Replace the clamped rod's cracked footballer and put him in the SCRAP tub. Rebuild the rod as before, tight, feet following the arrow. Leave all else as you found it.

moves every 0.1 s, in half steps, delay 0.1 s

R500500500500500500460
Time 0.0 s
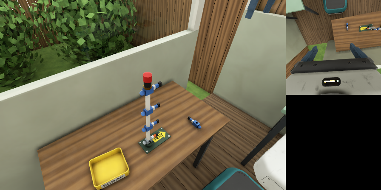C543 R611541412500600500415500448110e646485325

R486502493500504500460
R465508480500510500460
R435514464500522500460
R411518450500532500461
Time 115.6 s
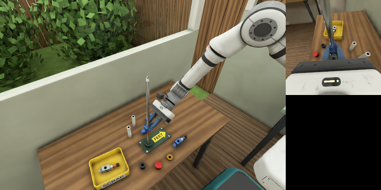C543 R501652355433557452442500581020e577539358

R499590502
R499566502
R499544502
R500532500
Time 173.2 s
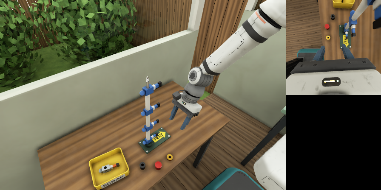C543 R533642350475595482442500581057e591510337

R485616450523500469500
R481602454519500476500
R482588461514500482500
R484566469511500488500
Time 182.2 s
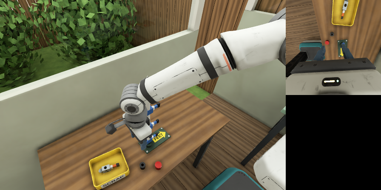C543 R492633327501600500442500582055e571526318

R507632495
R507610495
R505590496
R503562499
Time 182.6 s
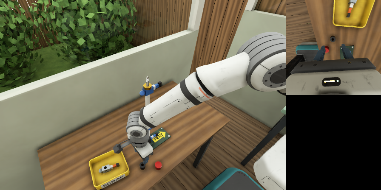C543 R494660326501600500442500582055e563539318

R503542499
R500520500
R500510500
R500502500
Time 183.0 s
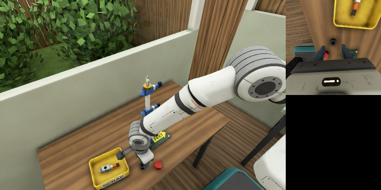C543 R494670326500600500442500582055e560546318

hold
hold
hold
R500518500
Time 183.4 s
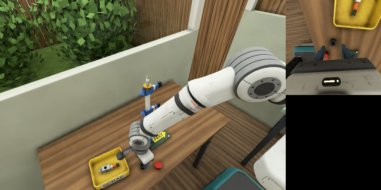C543 R494670326500600500442500582055e560546318

R500538500
R503552499500498500500
R501548498500498500483
R500538500
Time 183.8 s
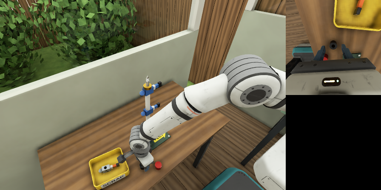C543 R494678326500600500441500581055e558552318

R500528500
R502516501
hold
R500500500
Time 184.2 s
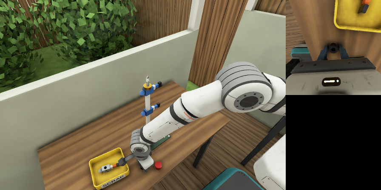C543 R494682326500600500441500581038e557555319

R500498500500500500462
hold
hold
hold
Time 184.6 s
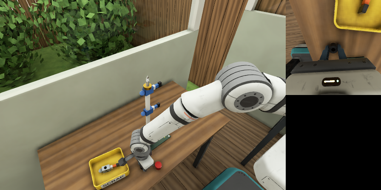C543 R494682326500600500441500581027e557555319

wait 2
R500472500
R500440500
R500406500
R500388500
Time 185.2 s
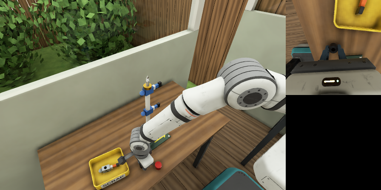C543 R494677326500600500441500581027e558551318

R500370500500500500500
R500358500
R502352501
R501352503
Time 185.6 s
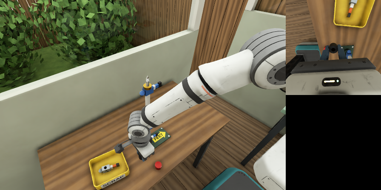C543 R494652326500600500441500581027e566534318

R502352501
R500352500
R500352500
R501352503
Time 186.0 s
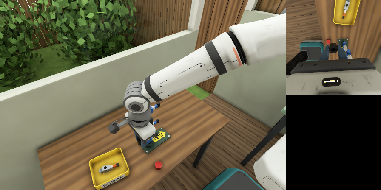C543 R494622326500600500441500581027e576519317

R500352504
R502352505
R503354511
R504356518
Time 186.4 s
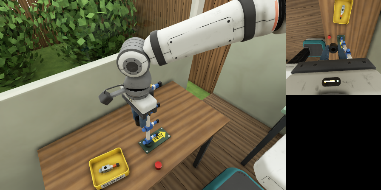C543 R495588327500600500441500581027e586509316

R508370529
R510390541
R516432565
R522468588
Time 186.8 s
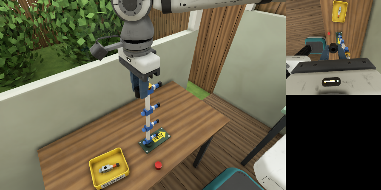C543 R497563333500600500441500581027e589507320

R524496593
R522504583
R516506560
R512504542
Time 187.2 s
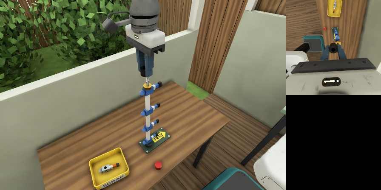C543 R501562351500600500441500581027e591506326

R506502523
R503500508
hold
hold
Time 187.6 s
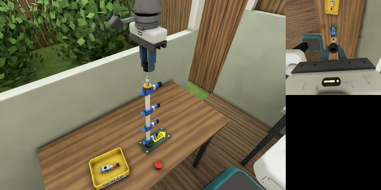C543 R502562355500600500441500581027e591506327

hold
R500518500500502500500
R497536501
R497546501
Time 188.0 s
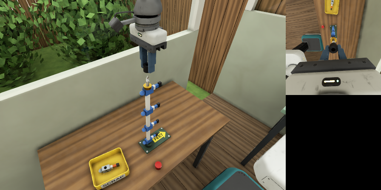C543 R502565355500600500442500581027e591506327

R499546502
R500544500
R500542500
R501538498
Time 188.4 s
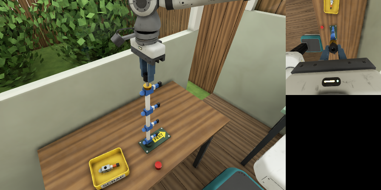C543 R502575355500600500442500581027e591507328

R500534500
R500522500
R500508500
hold
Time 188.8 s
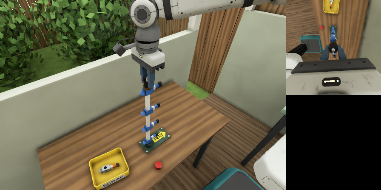C543 R502579355500600500442500581027e590507328

hold
R500502500500500500516
hold
hold
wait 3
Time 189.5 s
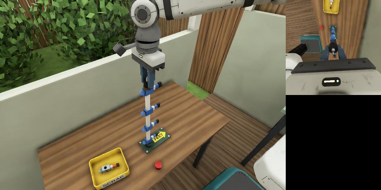C543 R502579355500600500442500581027e590507328

hold
hold
R500484500500500500516
R500456500
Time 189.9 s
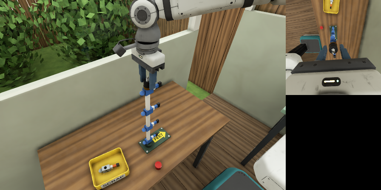C543 R502579355500600500442500581043e590507328

R500432500
R501418498
R501436489500494500500
R500472473500486500500
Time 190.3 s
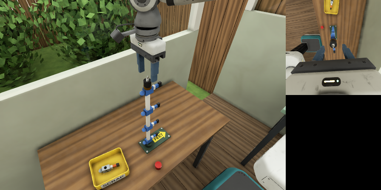C543 R502566355500600500442500581059e592506327

R502518452500472500500
R503556432500454500500
R504582426500436500500
R507592429500422500500
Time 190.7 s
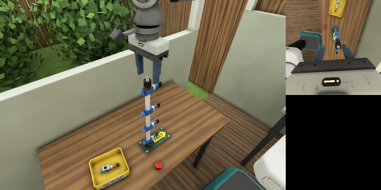C543 R502571344500600500424499565059e593504322

R508594441500416500500
R509594453498416499500
R508594463498416499500
R509596473500414500500
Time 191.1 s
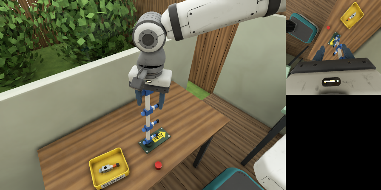C543 R504588334500600500402500520059e592504319

R510596480500414500500
R512596486500414500500
R511598492500416500500
R512598495500414500500
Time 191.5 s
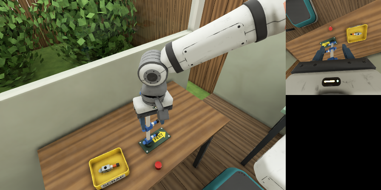C543 R506610329500600500411500455059e587508318

R513600493500414500500
R513602493498414499500
R513606493500416500500
R513610493500416500500
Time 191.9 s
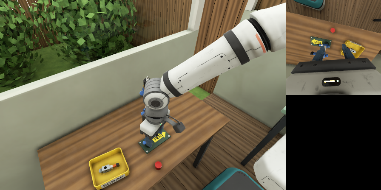C543 R508630328500600500451500413059e580515318

R514614491500416500500
R514618491500420500500
R513614493500430500500
R513600493500444500500
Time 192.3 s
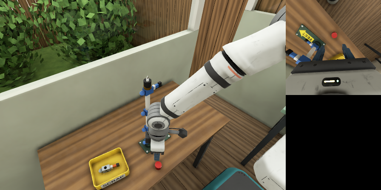C543 R510651327500600500499500400059e573523319

R507576495500462500500
R506550496500476500500
R504528497500488500500
R503514499500494500500
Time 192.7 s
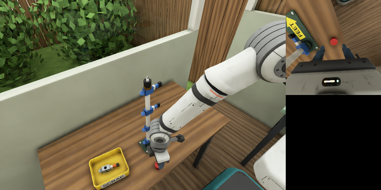C543 R512668326500600500530500405059e566534319

hold
R500502500
hold
hold
R500518500499504502500
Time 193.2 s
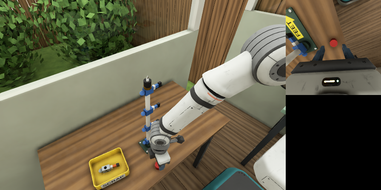C543 R512670325500600500532500405059e566534319

R500538500499508502500
R503552499500512500500
R501550498500512500483
R501540498500510500500
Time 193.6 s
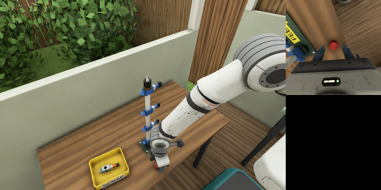C543 R513677325500600500526500403059e563539319

R500530500500506500500
R500516500
hold
hold
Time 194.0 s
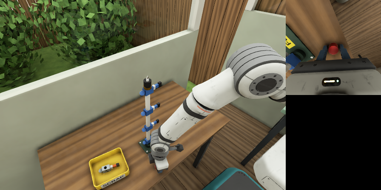C543 R513683325500600500522500403042e561544319

R500498500500500500460
R500500500500500500460
R500500500500500500467
hold
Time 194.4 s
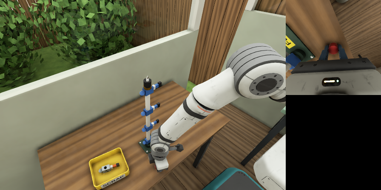C543 R513682325500600500523500403030e561544319

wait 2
R500472500
R500440500
R500406500
R502390501500494500500
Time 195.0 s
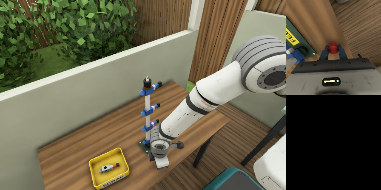C543 R513675325500600500523500403030e563540319

R499370502500476500500
R501358503500456500500
R501352503501440498500
R500354504501430498500
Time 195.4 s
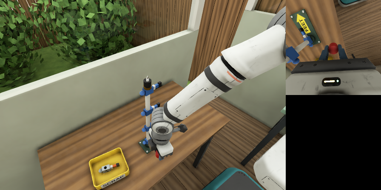C543 R513645326499600500547500412030e577518318

R497356505500422500500
R496360507500418500500
R498364508501416498500
R497368510501416498500
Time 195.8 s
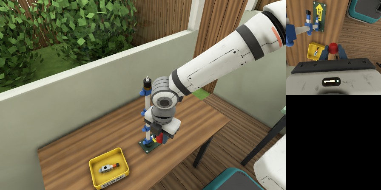C543 R512619327499600500583501444030e587508317

R497370510500416500500
R496372512498416499500
R496372512501416498500
R493372514501416498500
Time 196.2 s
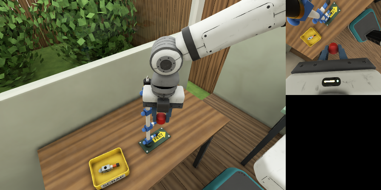C543 R512593329500600500600500499030e597500317

R490378524500414500500
R485386537498416499500
R478410561498420499500
R471434577500426500500
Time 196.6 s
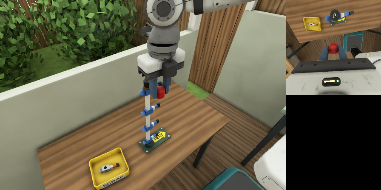C543 R510569334500600500584500555030e601498318

R468464585500440500500
R470484579500456500500
R477500562500474500500
R484504544502484501500
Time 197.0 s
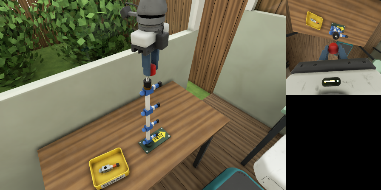C543 R504562351500600499557500582030e595503325

R492502520
hold
R500500500
hold
hold
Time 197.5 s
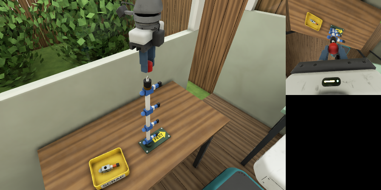C543 R502562355500600500553500585030e592506327

R499514502
R497530501
R497540501
R498536499
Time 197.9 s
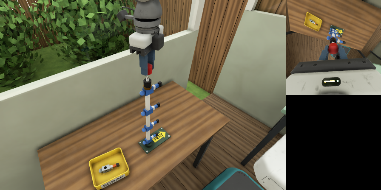C543 R502567355500600500553500585030e591506327

R500530500
R500524500
R502514501
hold
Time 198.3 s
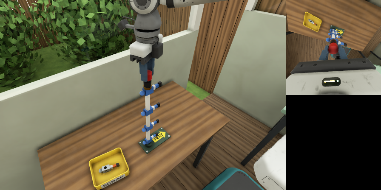C543 R502572355500600500553500585031e591506327

hold
R499502502500548500500
R499502502500598500500
R499502502500626500500
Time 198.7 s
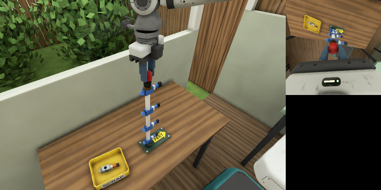C543 R502572355499600500569500572030e591506327

R499502502500628500500
R499502502500630500500
R499502502500630500500
R499502502500630500500
